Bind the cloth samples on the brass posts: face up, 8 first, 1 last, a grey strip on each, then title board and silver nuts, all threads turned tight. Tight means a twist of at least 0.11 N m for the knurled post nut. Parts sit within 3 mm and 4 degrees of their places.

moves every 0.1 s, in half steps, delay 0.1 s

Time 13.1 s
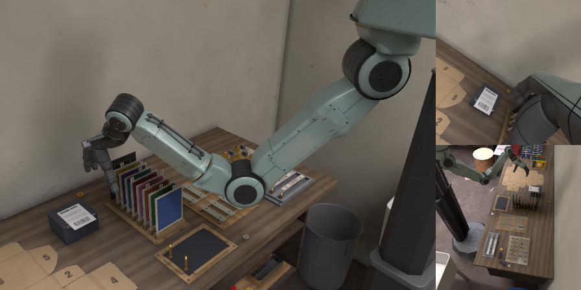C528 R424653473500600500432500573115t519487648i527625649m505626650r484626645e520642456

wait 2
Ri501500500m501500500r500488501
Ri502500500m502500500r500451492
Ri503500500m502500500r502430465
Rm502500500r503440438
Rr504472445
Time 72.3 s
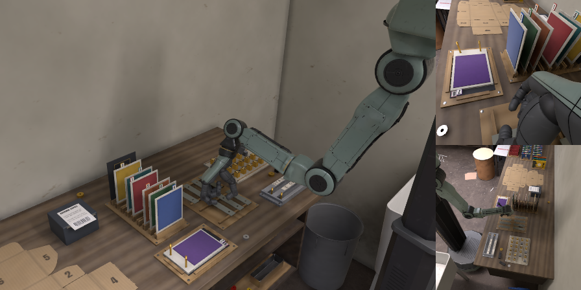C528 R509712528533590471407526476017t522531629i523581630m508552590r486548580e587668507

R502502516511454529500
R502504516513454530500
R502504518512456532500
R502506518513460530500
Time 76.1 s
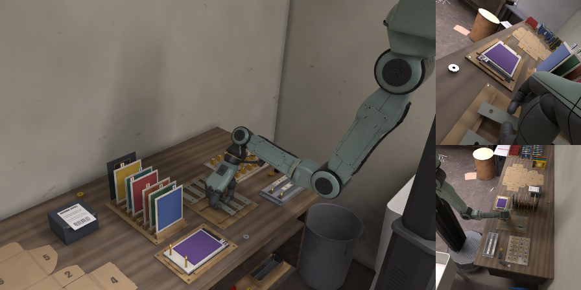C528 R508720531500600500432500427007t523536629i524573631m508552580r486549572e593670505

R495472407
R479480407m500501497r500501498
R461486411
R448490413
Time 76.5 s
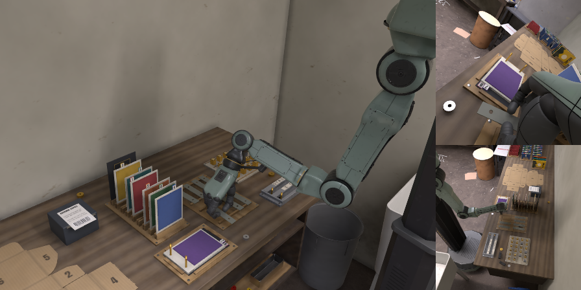C528 R507715514500600501432501427008t522536629i524573631m508553578r486550569e597672497

R442492412
R440492412
R440490414r500501499
R440492416
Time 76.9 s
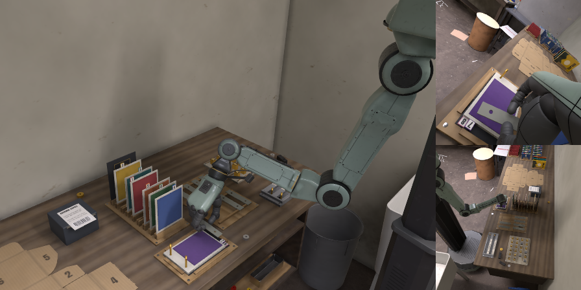C528 R494712493501600501432501426008t522536629i524573631m508554576r486551568e591671494

R443492423
R457494438
R473496460
R486498482
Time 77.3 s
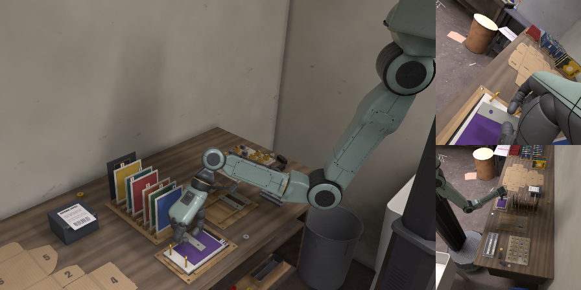C528 R483711477501600500432501426008t522536629i524573631m508554576r486552567e582669491

hold
hold
hold
R493500493499506488500
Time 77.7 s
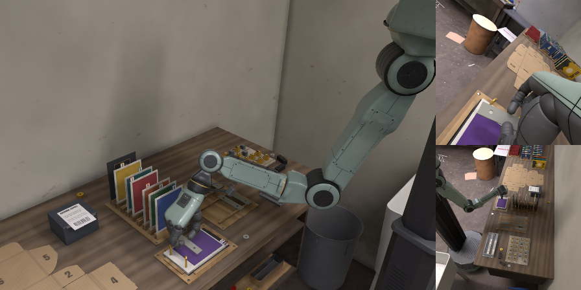C528 R481710474500600500432500426008t522536629i524573631m508554576r486552567e581668490

R488500486499512476500
R484500486499514472500
R484502486499512474500
R484502484500508484500
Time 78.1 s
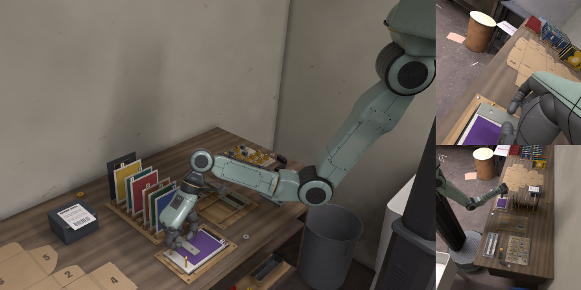C528 R479711472515599499428510431008t522536629i524573631m508554576r486552567e573665490

R486504482
R490506487
R493508493
R496508498
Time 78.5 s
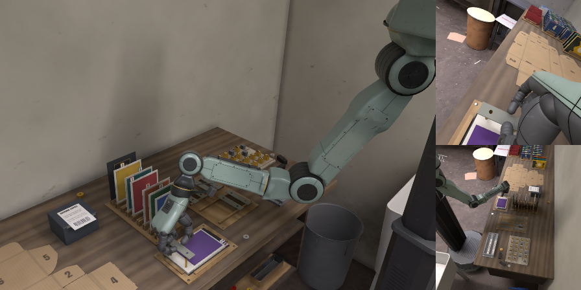C528 R476712468522597498426515434008t522536629i524573631m508554576r486552567e568662489

R500508498
R500508498
R500508500
R500506500
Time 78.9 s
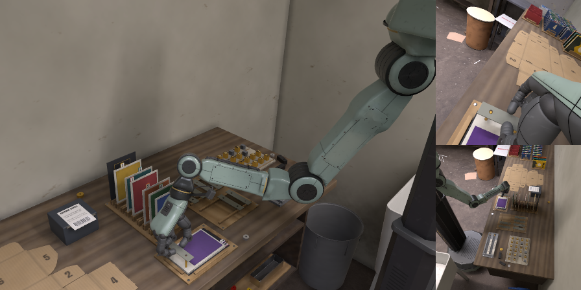C528 R476714468522598498426515434008t522536629i524573631m508554576r486552567e568662489

R500508500
R500508500
R498508502
R500506500
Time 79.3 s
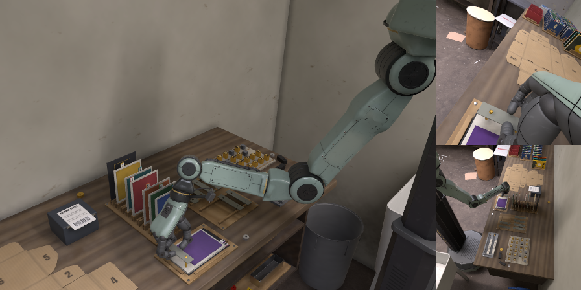C528 R475715468522598498426515434008t522536629i524573631m508554576r486552567e568662489

R502504498
R502506498
R502510500
R500516502496500503500
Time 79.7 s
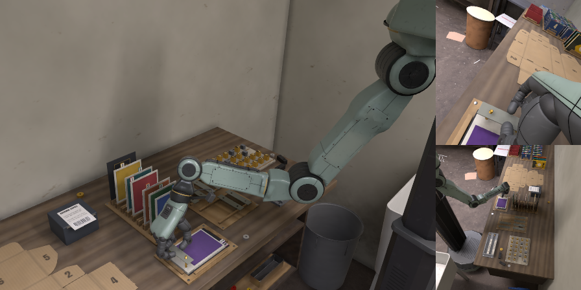C528 R476716468522598498426515434008t522536629i524573630m508554576r486552567e568662489

R500520502491500509500
R502520502489500509500t502506497i501495499
R502514502491500509500
hold
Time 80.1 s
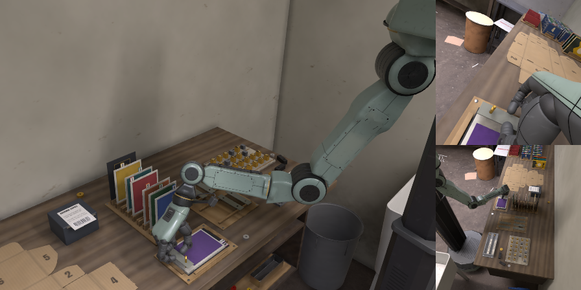C528 R475720468518598494426509433008t522536629i524573630m508554576r486552567e570664490

R500502500498500502500
hold
hold
Rt500505498i500496498
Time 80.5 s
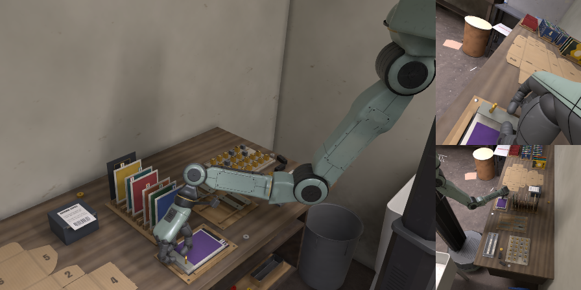C528 R475721468515598490426505433008t523536629i524573631m508554576r486552567e572664490

R500498500t500502499i500499499
Rt500499500i500501500
hold
Rt500498500i500501500
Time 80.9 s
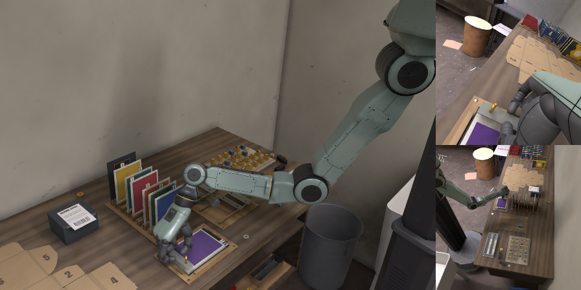C528 R475721468515598490426505433008t523536629i524573631m508554576r486552567e572664490

Rt500498500i500503500m500500501r500499501
Rt500495500i499507500m500499507r500498506
Rt500495500i499507499m500498509
Rt500497500m500498509r500499506
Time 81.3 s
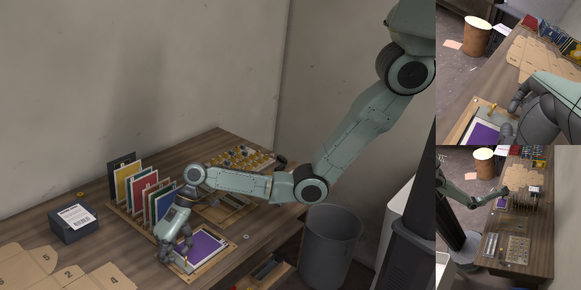C528 R475721468515598490426505433011t523534629i524575631m508554576r486551568e572664490

Rm500500507r500500506
R502498500t500501500r500500506
R502484500r500500505
R500466498r500499506
